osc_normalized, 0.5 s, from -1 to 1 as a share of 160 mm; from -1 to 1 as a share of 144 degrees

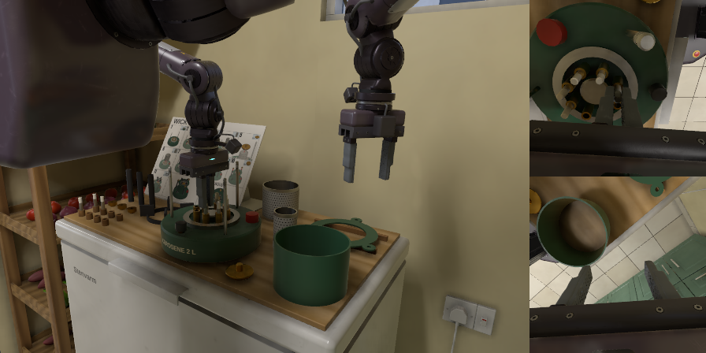R 456 -325 243, 0 0 -100, 74 -68 0, 69. L 437 37 132, 1 1 -100, -98 21 0, 9. Base. Camera -220 -451 407, 86 44 -25, 46 -89 2

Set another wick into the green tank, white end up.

[0.000, 0.000, 0.000, 0.000, 0.000, 0.000, -0.26, 0.001, -0.002, -0.044, 0.000, 0.000, 0.000, 0.60, 0.000, 0.000, 0.000]
